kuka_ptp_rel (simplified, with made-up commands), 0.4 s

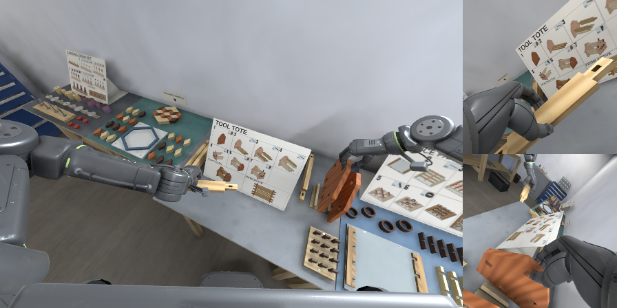R joints 94 82 -107 95 123 -56 -65, 459 -381 287, 0 0 -100, 42 91 0, 9, tips 13 29 104, 19 50 105, 5 50 105, -8 33 49, -17 32 46. L joints 90 45 -124 131 25 -69 105, 423 130 207, 1 0 -100, -100 6 -1, 32, tips 13 -16 104, 19 -61 105, 5 -60 105, -8 -34 49, -17 -32 45. Torso joints 926. Base. Camera 131 0 740, 63 1 -78, 2 -100 0

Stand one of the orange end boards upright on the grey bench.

R: PTP_REL {A1 3.71, A2 8.43, A3 5.09, A4 20.89, A5 -8.00, A6 -2.32, A7 17.94}
R: GRIP(0.0)
L: PTP_REL {A1 0.00, A2 -0.07, A3 0.02, A4 -0.19, A5 0.11, A6 0.14, A7 -0.07}
L: GRIP(17.4)
